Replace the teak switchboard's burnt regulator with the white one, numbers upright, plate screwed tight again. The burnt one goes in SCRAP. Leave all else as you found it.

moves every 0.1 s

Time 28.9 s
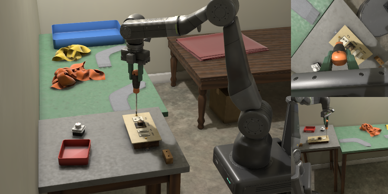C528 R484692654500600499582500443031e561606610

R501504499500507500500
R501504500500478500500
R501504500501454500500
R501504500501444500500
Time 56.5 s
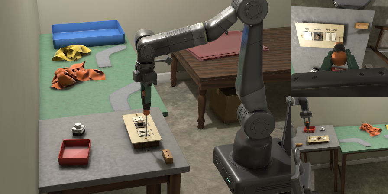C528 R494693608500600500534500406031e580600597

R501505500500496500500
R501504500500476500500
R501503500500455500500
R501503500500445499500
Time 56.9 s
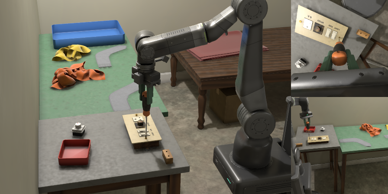C528 R494694608499600500573501431031e579600597

R501503500500442500500
R501502501500442500500
R501502501500443500500
R501502500500443500500
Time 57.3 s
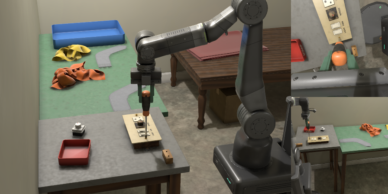C528 R494694608499600500599501512031e579600597

R501502500501442500500
R501502500500442500500
R500502501500443499500
R500502500500443499500
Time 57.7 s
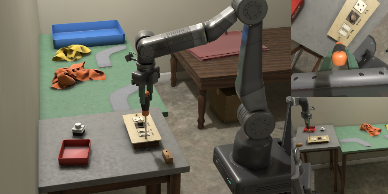C528 R494694609500600500554501584031e579600597

R500502500500442500500
R501502500500442500500
R501502500500443500500
R501502499500443500500
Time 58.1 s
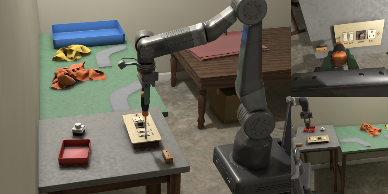C528 R494694609500600499470500596031e579600597

R500502499500442500500
R500502499500442500500
R501502499500442500500
R501502499500442500500
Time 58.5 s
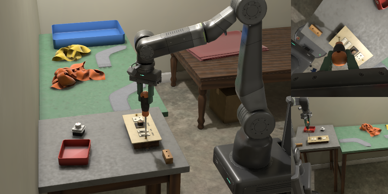C528 R494694609500600500407500538031e579600597

R501502499500443499500
R501502499500443499500
R501502499500442500500
R502502499500442500500
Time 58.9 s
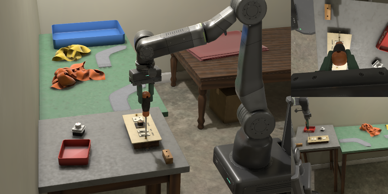C528 R493694608500600500412500453031e579600597

R501502499500443499500
R501502500500443499500
R502502500500446500500
R502502500500466500500
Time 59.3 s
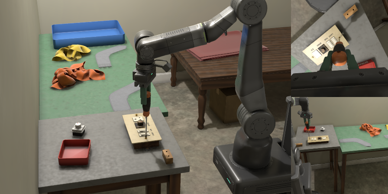C528 R494693608499600500472500404031e579600597

hold
hold
hold
R501498500500501499500
R501495500500507499500
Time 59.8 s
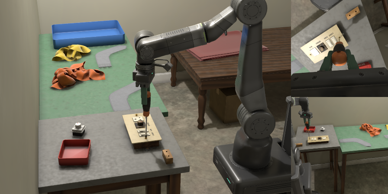C528 R494693608500600500476500403031e579600597

R501495500500527500500
R500497500500546500500
R500499500500554500500
R500499500500556500500
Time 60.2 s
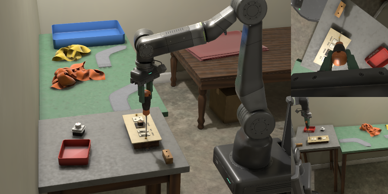C528 R493692608500600500425500434031e579600597

R501499500500556500500
R501499500500556500500
R501500500500556500500
R501500501500556500500
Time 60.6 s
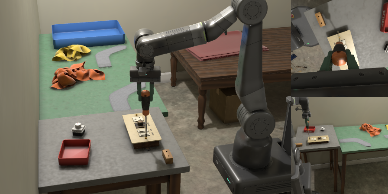C528 R494692608500600500401500513031e579600597

R501499501500556499500
R501499500500556499500
R501500500500556500500
R501499500500556500500
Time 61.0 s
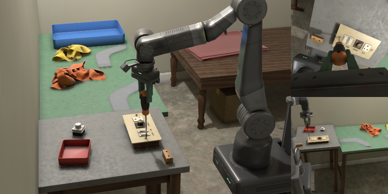C528 R494692609500600500446501584031e579600597

R501499500500557500500
R501500500500557500500
R501500499500556500500
R501499499500556500500
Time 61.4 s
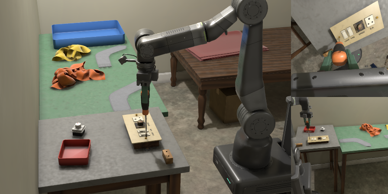C528 R494692609500600500529500596031e580600597

R501499500500556500500
R501499500500556500500
R501499500500556500500
R501500499500556500500
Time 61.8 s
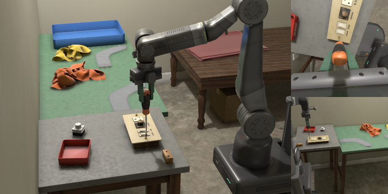C528 R494692609500600500592500540031e580600597

R501500499500557500500
R500500499500553500500
R500502500500532500500
R501505500500507500500
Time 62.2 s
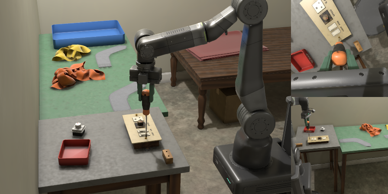C528 R494693608500600500596500471031e579600597

R501504500500478501500
R501502500500454500500
R501502500500445500500
R501502500500443500500
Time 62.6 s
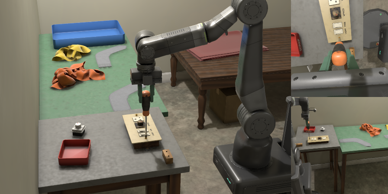C528 R494693608499600500597501526031e579600597

R501502500500442500500
R500502500500443499500
R500502500500443499500
R500502500500443500500
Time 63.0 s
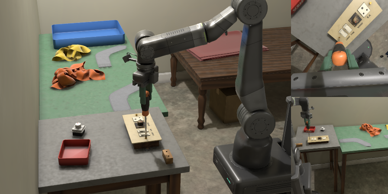C528 R494693609500600500542500591031e579600597

R501502500500443500500
R500502500500442500500
R500502500500442499500
R500502500500443499500
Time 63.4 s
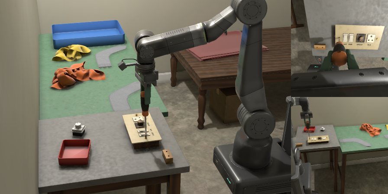C528 R493693609500600500458500591031e579600597

R501502499500443500500
R501502499500443500500
R501502499500443500500
R501502499500443500500
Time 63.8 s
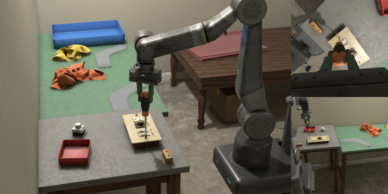C528 R493693609500600500404500527031e579600597

R501502499500442500500
R501502499500442499500
R501502500500443499500
R501502500500443500500
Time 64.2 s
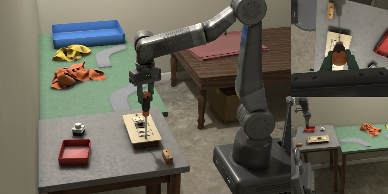C528 R493693608500600500418500443031e579600597

R502502500500443500500
R501502499501447500500
R501502500501467500500
R501502500500488499500
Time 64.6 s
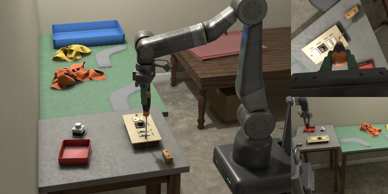C528 R494693608500600500474500403031e579600597

hold
hold
R501498500500501500500
R501495500500507500500
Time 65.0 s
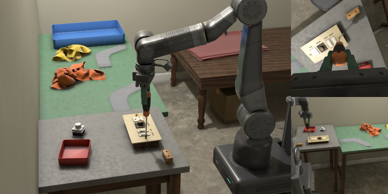C528 R494693608500600500476500403031e579600597

R501495500500526500500
R500497500500546500500
R500499501500555500500
R500500501500556500500
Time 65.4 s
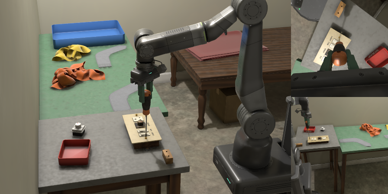C528 R494692608500600500425500434031e579600597

R501499500500556500500
R501499500500556500500
R501499500500556500500
R501500500500556500500
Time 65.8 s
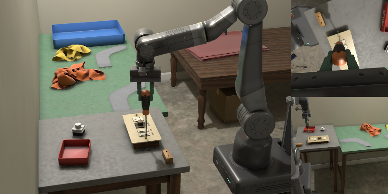C528 R494692609500600500401500513031e579600597

R501499500500556500500
R501499500500556500500
R501499500500556500500
R501500500500557500500
